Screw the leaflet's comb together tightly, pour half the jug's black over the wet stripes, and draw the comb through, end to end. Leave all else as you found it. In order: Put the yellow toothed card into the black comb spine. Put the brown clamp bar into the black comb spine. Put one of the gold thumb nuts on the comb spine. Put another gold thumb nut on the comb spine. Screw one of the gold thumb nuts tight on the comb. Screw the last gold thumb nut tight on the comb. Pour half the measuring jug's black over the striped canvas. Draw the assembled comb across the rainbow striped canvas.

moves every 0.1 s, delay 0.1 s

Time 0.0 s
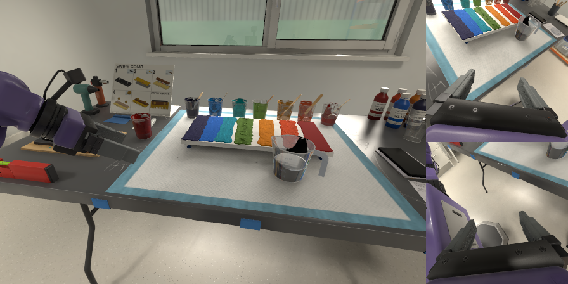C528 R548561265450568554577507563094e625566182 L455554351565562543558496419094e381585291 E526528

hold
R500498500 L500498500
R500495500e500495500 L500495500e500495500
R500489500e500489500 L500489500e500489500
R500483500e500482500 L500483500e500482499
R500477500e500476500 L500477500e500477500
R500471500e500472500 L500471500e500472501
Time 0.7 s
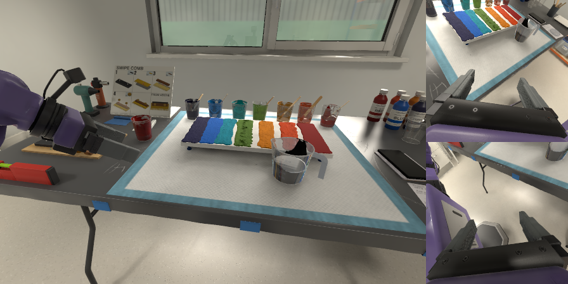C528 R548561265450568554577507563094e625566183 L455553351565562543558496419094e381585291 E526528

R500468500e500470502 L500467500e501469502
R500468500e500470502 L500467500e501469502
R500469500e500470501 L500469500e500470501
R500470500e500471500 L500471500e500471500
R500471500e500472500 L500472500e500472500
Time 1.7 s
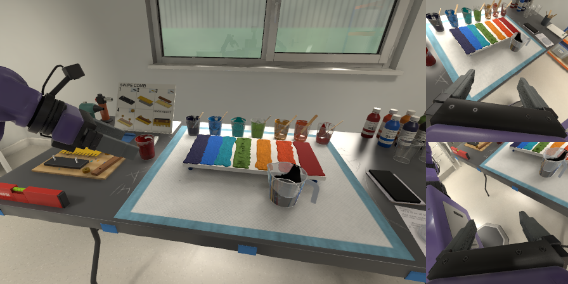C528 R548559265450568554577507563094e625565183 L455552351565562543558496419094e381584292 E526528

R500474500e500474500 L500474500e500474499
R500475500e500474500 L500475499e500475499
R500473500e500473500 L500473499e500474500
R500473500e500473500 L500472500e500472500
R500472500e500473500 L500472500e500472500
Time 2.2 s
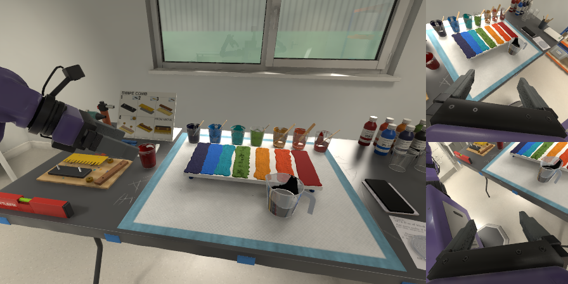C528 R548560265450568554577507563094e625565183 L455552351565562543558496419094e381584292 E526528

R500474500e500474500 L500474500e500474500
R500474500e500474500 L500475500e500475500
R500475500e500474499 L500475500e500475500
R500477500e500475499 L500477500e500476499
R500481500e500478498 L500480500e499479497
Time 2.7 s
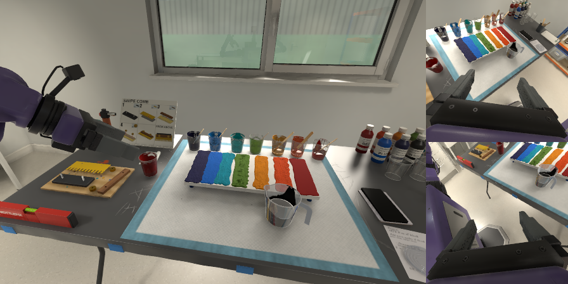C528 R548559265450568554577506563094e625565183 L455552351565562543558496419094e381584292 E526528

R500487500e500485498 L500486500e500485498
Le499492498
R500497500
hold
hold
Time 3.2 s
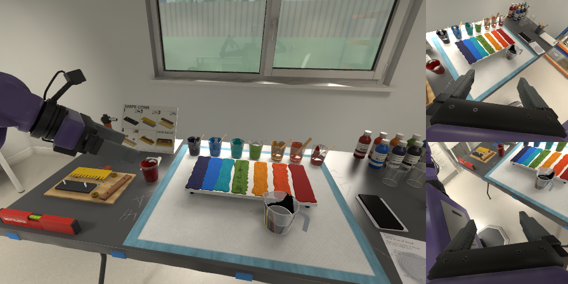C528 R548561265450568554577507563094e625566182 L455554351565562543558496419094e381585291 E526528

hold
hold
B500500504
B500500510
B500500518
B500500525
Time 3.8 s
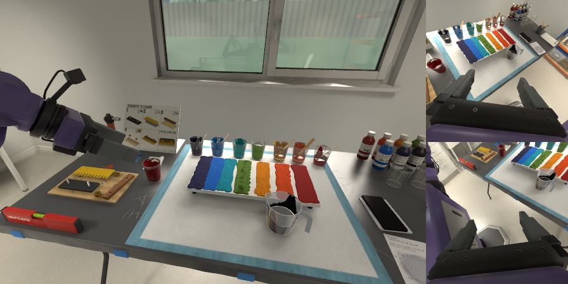C528 R548561265450568554577507563094e624566182 L455554351565562543558496419094e381585292 E526528

L499500500 B500500532
B500500538
B500500544
L499500499 B500500550
B500500556
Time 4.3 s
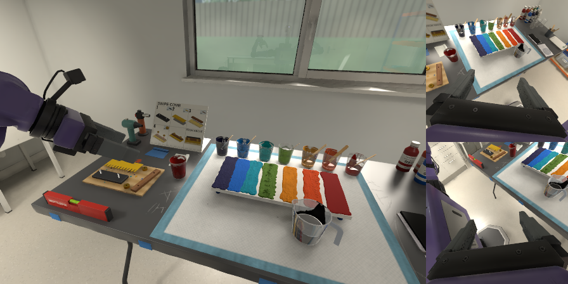C528 R548561265450568554577507563094e624566180 L455554351565562543558496419094e382585293 E526528

B500500561
B500500566
B500500571
B500500574
R499500501 L499499500 B500500577
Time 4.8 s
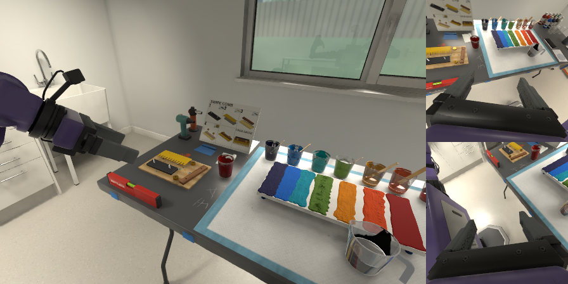C528 R548561265450568554577507563094e624566179 L454554351565562543558496419094e383586294 E526528

B500500580
B500500583
B500500585
B500500586
B500500587
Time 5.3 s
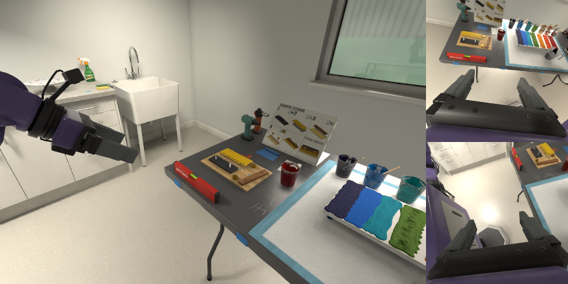C528 R547561265450568554577507563094e624566178 L454554351565562543558496419094e383585294 E526528

B500500587
B500500586
B500500584
B500500583
B500500581
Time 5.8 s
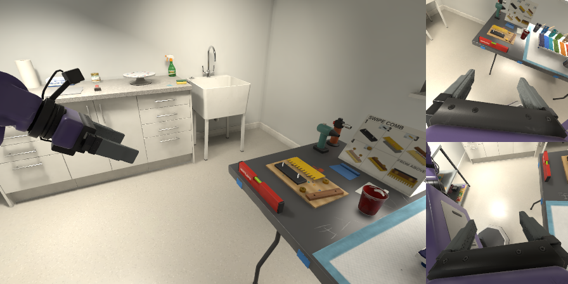C528 R547561265450568554577507563094e624566179 L454554351566562543558496419094e383585294 E526528

B500500578
B500500574
B500500571
B500500566
B500500561
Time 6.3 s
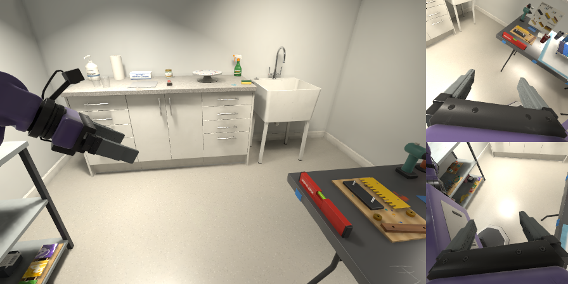C528 R547561265450568554577507563094e624566179 L454554351566562543558496419094e383585294 E526528

R501499499 L501500500 B500500556
B500500551
B500500544
B500500538
L501500500 B500500531
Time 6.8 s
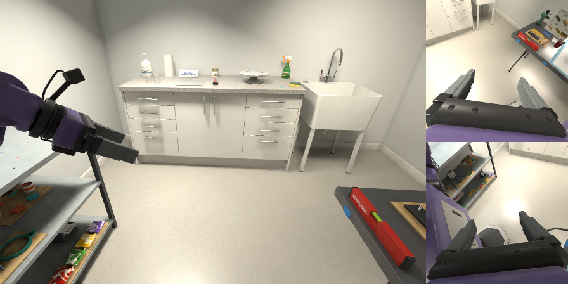C528 R548561265450568554577506563094e624566181 L454554351566562543558496419094e382585293 E526528

B500500525
B500500518
L501500500 B500500511
hold
B504500500
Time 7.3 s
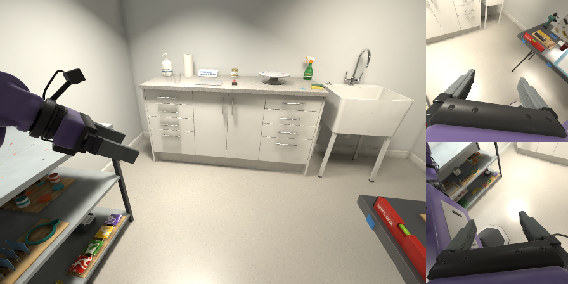C528 R548561265450568554577506563094e625566182 L455554351565562543558496419094e381585291 E526528

L501500500 B510500499
R501501501 B517500500
B523500500
B530500500
B536500500
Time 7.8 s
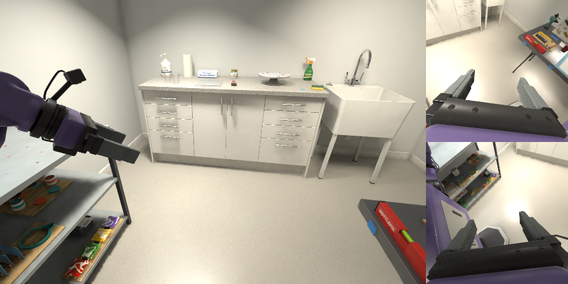C528 R548561265450568554577506563094e624566181 L455554351565562543558496419094e380585290 E526528

B542500500
B548500500
B553500500
B557500500
B561500500
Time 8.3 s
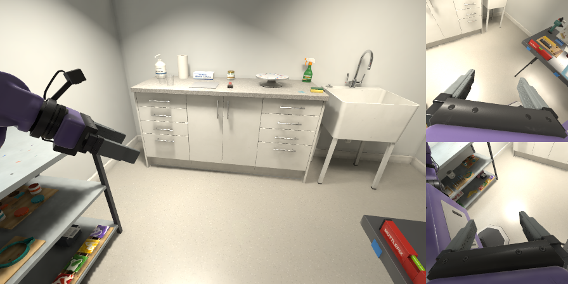C528 R548561265450568554577506563094e623566180 L455554351565562543558496419094e380585289 E526528

B565500500
B568500500
B571500500
B573500500
B574500500
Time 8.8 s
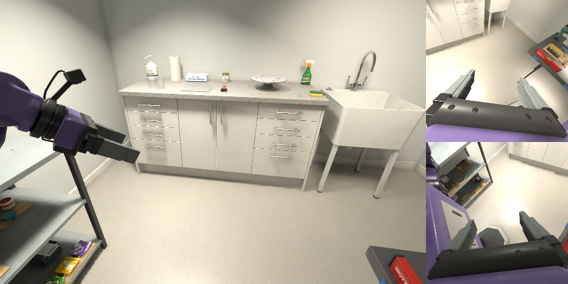C528 R548561265450568554577506563094e623566179 L455554351565562543558496419094e379585288 E526528

B574500500
B574500500
B574500500
B573500501
B571500501
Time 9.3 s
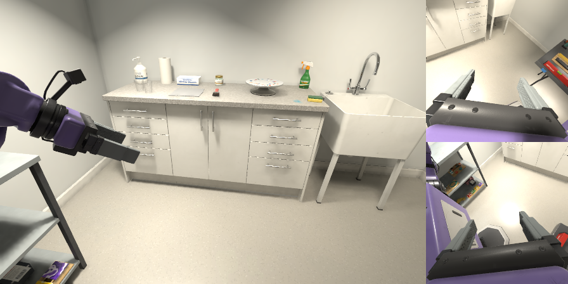C528 R548561265450568554577506563094e623566179 L455554351565562543558496419094e379585288 E526528

B568500500
B565500500
B561500500
B557500500
B553500500
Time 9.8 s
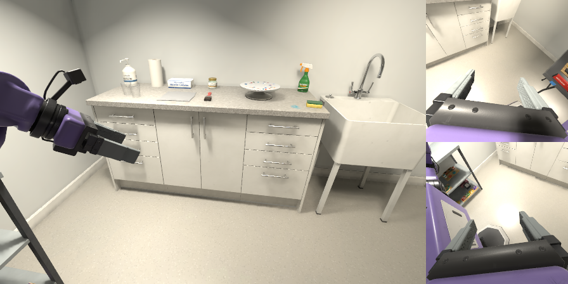C528 R548561265450568554577507563094e623566179 L455554351565562543558496419094e380585288 E526528

B548500500
B542500500
B536500500
B530500500
B524500500
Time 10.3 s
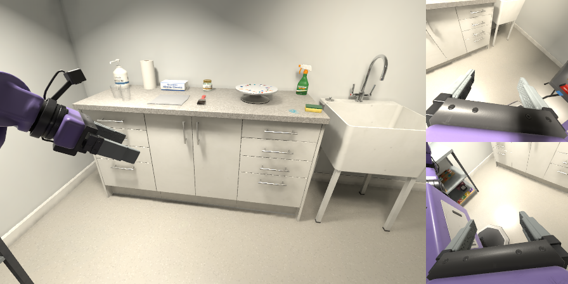C528 R548561265450568554577507563094e624566181 L455554351565562543558496419094e380585289 E526528

B517500500
B511500500
hold
B500500496
B499500488
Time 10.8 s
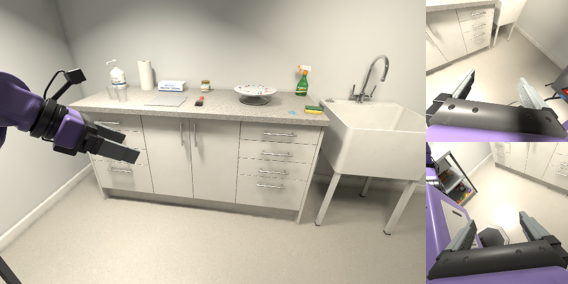C528 R548561265450568554577507563094e625566182 L455554351565562543558496419094e381585291 E526528

B500500478
B500500470
L502500501 B500500463
B500500456
B500500448
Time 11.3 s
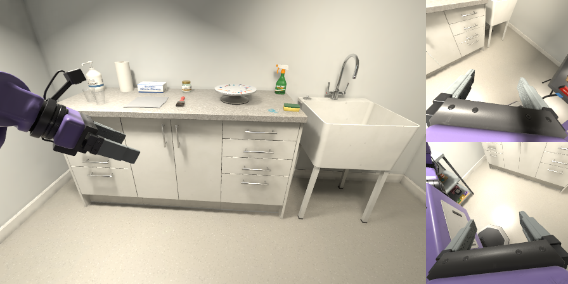C528 R548561265450568554577507563094e625566184 L455554351565562543558496419094e380585289 E526528

R501500499 L501500500 B500500442
B500500436
B500500431
L501500500 B500500426
B500500423
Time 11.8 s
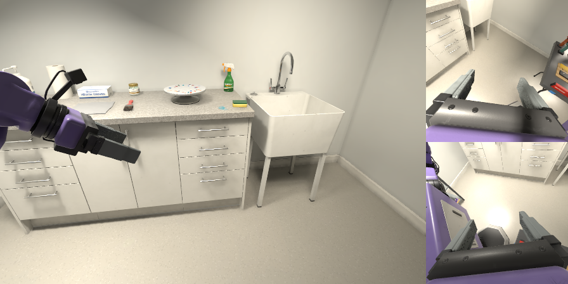C528 R548561265450568554577506563094e626566186 L455554351565562543558496419094e379585288 E526528

B500500420
B500500417
B500500415
B500500415
B500500415
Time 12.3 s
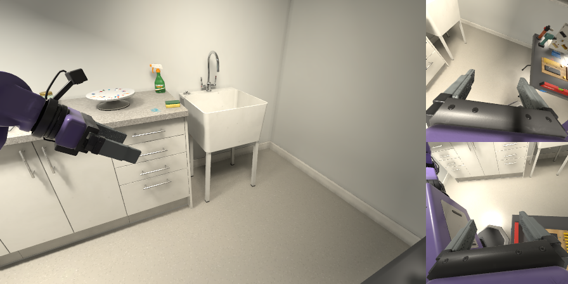C528 R548561265450568554577507563094e626566186 L455554351565562543558496419094e379585288 E526528

B500500416
B500500418
B500500422
B500500425
B500500429
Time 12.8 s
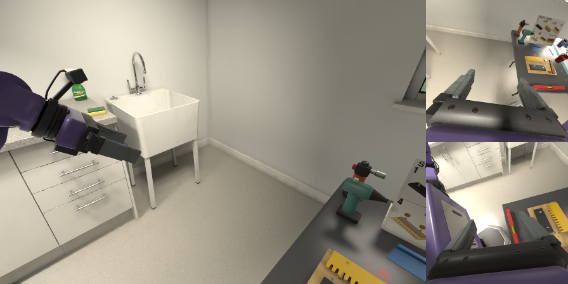C528 R548561265450568554577507563094e626566186 L455554351565562543558496419094e379585288 E526528

B500500434
B500500440
B500500447
B500500454
L499500500 B500500461
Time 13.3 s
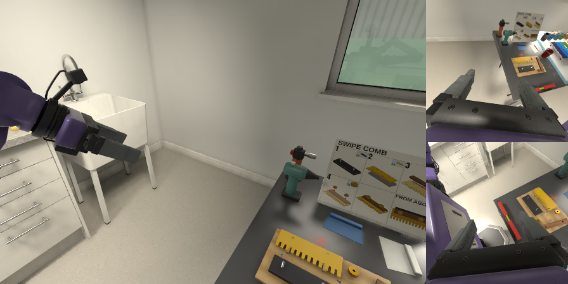C528 R548561265450568554577507563094e625566184 L455554351565562543558496419094e380585289 E526528

B500500468
B500500476
L499499500 B500500484
R499500501 L498499499
hold
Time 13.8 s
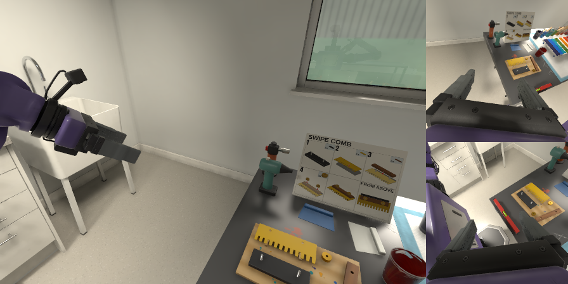C528 R548561265450568554577507563094e625566183 L455554351565562543558496419094e381585291 E526528

hold
hold
hold
E499501
E486511
E458532
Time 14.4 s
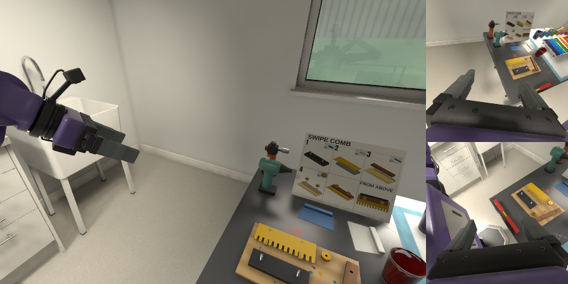C528 R548561265450568554577507564094e625566183 L454554351565562543558496419094e381585291 E526528

E425557
E402575
E398578
E416564
E448540
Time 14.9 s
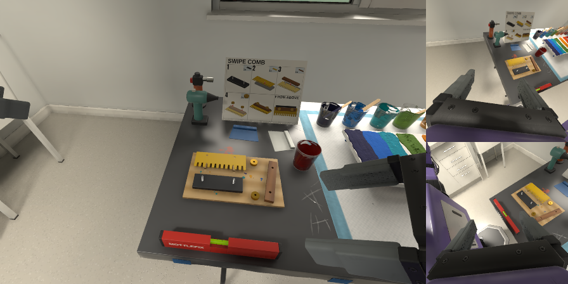C546 R529555285432568529545507589094e633560240 L409547326542562566586496449094e366579241 E502546

hold
hold
hold
hold
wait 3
L502500503500502501500
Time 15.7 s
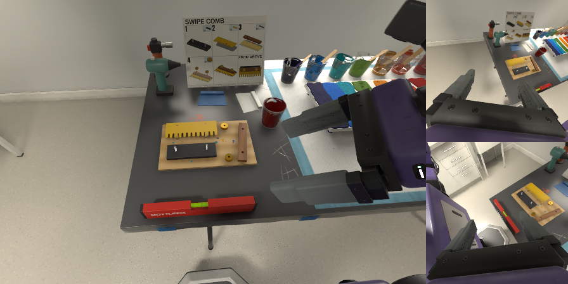C552 R522553290429568520533506594094e631558259 L398546315534562571592496460094e366577225 E495552

L505502510499505503500
L510504519498509506500
L516508530497515508500
L525512541496520510500
L534519551496525510500
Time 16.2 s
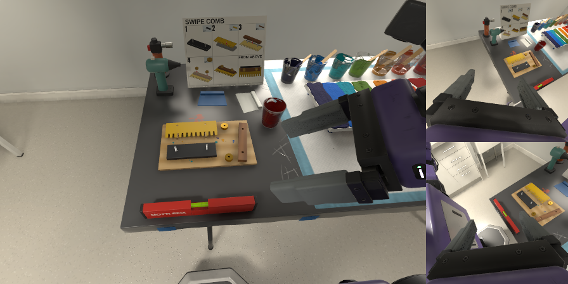C552 R522553290429568520533506594094e631558259 L402547322537566565586501449094e366573229 E495552

L544529559496529509500e505464549
L554540564497532507500e510471560
L565552567498535503500e516480571
L575564566498536500500e522492577
L580571560499534496500e528504577
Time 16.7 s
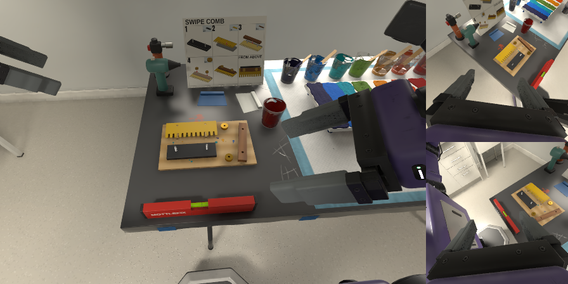C552 R522553290429568520533506594094e631558259 L422562347553575540556505417094e368558250 E495552

L583576550500530493500e531516571
L582576539501526490500e533524563
L577572528501522489500e533530553
L568565519501517489500
L556553511501513490500
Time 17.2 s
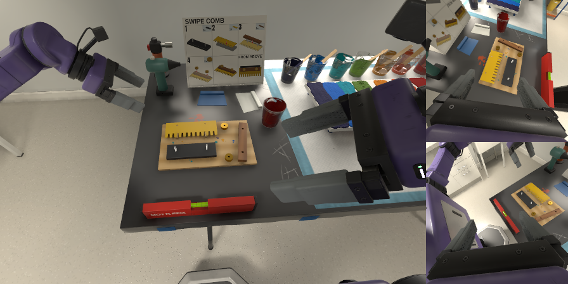C552 R522553290429568520533506594094e631558259 L456593365572568513518500402094e382563279 E495552

L541539506501508492500
L524523503501505495500
L511511501
hold
hold
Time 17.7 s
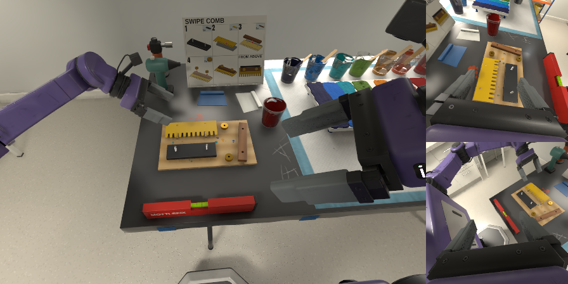C552 R522553290429568520533506594094e631558259 L469606367578562506507500400094e390572288 E495552

hold
L500499500
hold
hold
hold
hold
L500499500
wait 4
R500501501
R501503506499502499500
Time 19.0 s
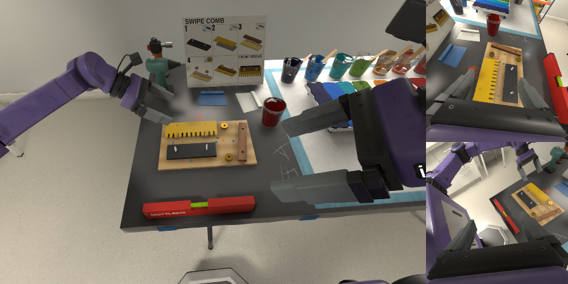C552 R522553290429568520533506594094e631558259 L469605367579562506507500400094e390572288 E495552

R502508514498506497500
R503513523497510495500
R505519532497513493500
R507525541496517491500e494493517
R509531548496520490500e492494522
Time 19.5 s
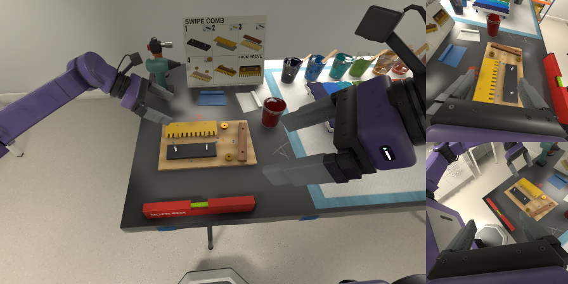C552 R523558298436573525544507590094e630557261 L470605367579562506507500400094e390572288 E495552

R511536554497524489500e490495526
R512540558498526488500e489496529
R513544560499528488500e486499533
R513547561501530489500e484502535
R513549560503530490500e483507536
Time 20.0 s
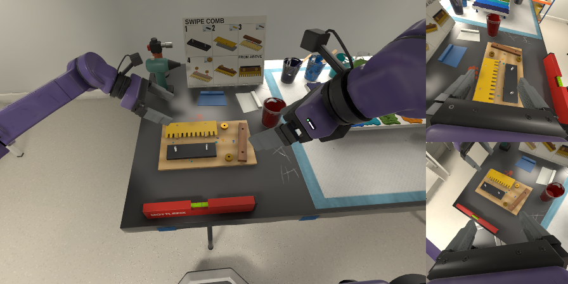C552 R528574321460583540573502569094e626555272 L470606367578562506508500400094e390572288 E495552

R511549557505530491500e481512538
R508549553507529493500e480517538
R504549548510528496500e479522536
R501547542512526498500e479527533
R497545536513524501500e478530530
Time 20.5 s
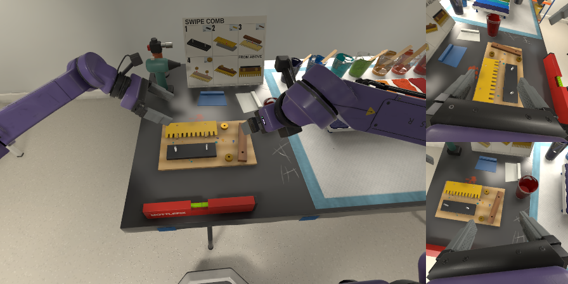C552 R532595344489582557594489532094e618560287 L470606367578562506508500400094e390572288 E495552

R494541529513521503500e478530526
R491538523513519505500e480531522 Le499501500
R490534517513516506500e481532517
R489529512513514507500e482531514
R489525508511511507500e485528510
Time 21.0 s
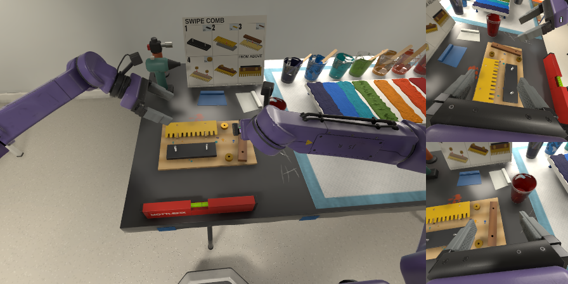C552 R529612355504570571600491502094e610573298 L470605367579562506508500400094e390572288 E495552

R490520504509509506500e487522508
R492515502507506505500e490517505
R495510501505504504500e495512502
R497505500503502502500
hold
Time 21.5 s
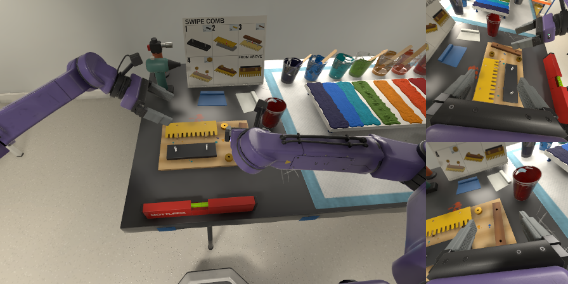C552 R526619357507562578600500491094e605582301 L470606367579562506507500400094e390572288 E495552

hold
hold
R500511503500500500460 L509517505500500500488
R500523506500500500460 L517535510
R500530507500501500460 L523550514
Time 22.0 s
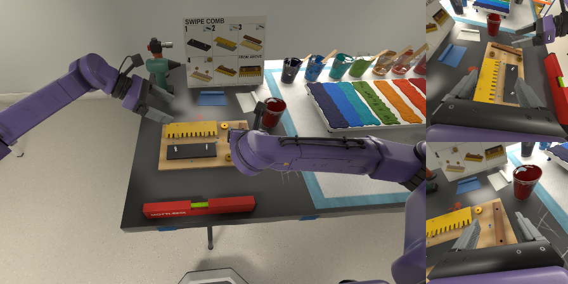C552 R526621358508562578600500490062e604583302 L471608368579562506507500400082e390572289 E495552

R500529506500501500480 L524552516
R499522503 L520548513
R500517501 L515541510
R500514500 L508534506
R500513499 L504527503
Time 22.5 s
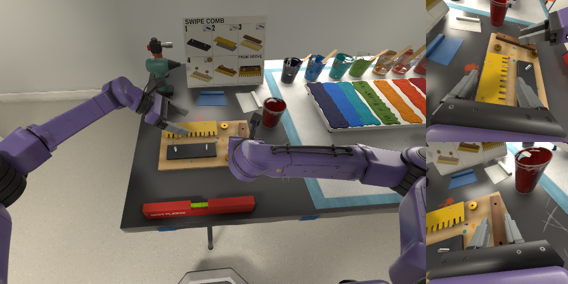C552 R525631359509561578599500489034e603587302 L479628373579561505507500400082e400581295 E495552

R500510499 L501517500
L500508500
hold
R500500500
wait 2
R500500500500500500466 L500500500500500500460
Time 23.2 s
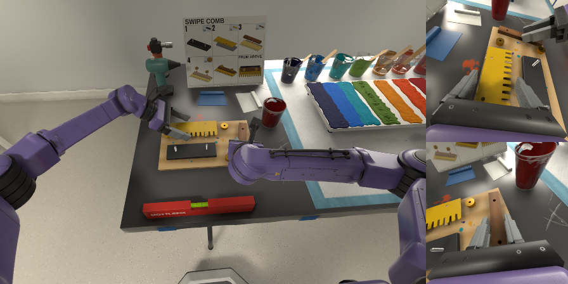C552 R525634359508561578599500489034e603589301 L480634374579562506507500400082e402584296 E495552

L500499500500500500460
L500500500500500500460
L500500500500500500490
L500500500500500500490
L500500500500500500490
R500492500 L500494500
R500479500 L500485500
R500468501500498501500e505488499 L500476499
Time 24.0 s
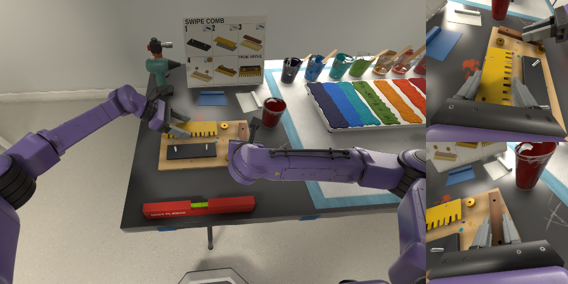C552 R525634359509562578599500489027e603589301 L480633374579562506507500400067e402584296 E495552

R500465503500494500500e511489495 L500472498
R500470505500485500500 L500473494
R498479506500472500500 L501478488
R496486505500461500500 L502485479
R495490504500454501500 L503492470
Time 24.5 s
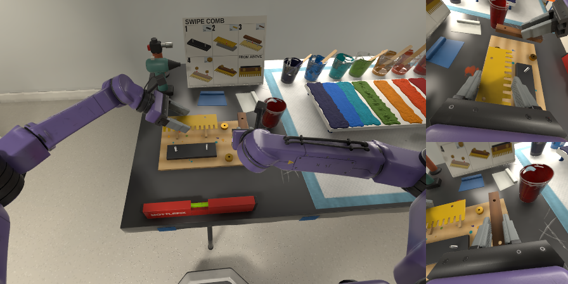C552 R525622361497562578600500504027e609585298 L480623372578562506508500400067e399580294 E495552

R495491502500452501500 L503498464
R496491502500452502500 L503501461
R498490502500454502500 L503502462
R500490503501456502500e507493490 L503501463
R501490504501458502500 L503501465
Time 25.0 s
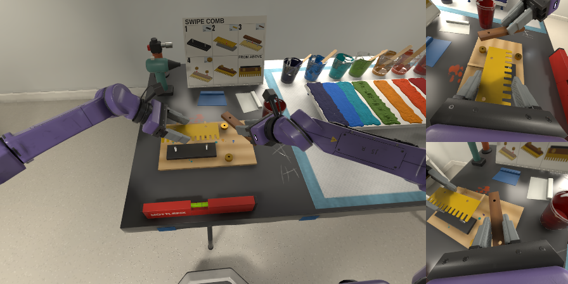C552 R523619362449564558575500566027e621580284 L481622358578562506508500400067e389578287 E495552

R501491503501457502500 L502503469
R501491502500456502500 L502506475
R501491500500453502500 L501509484
R501490499500455502500 L501511492
R501492498500467502500 L500509497
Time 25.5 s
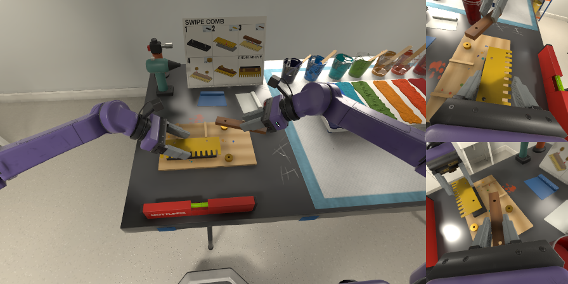C552 R524616363424563517522500597027e618581288 L482624346578562506508500400067e383579281 E495552

R500495499500482501500
hold
hold
hold
hold
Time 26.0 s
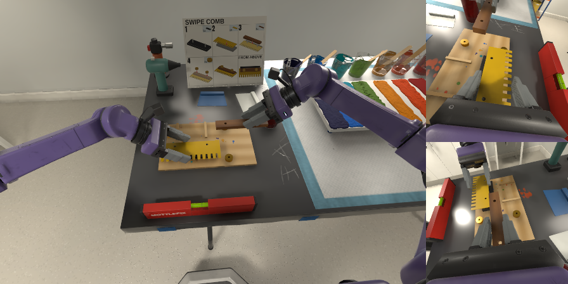C552 R524614363421562494493500600027e612581295 L482626345579562506507500400067e383580281 E495552

hold
R500500499
L500500500
L500502500
L500504501
L500505500
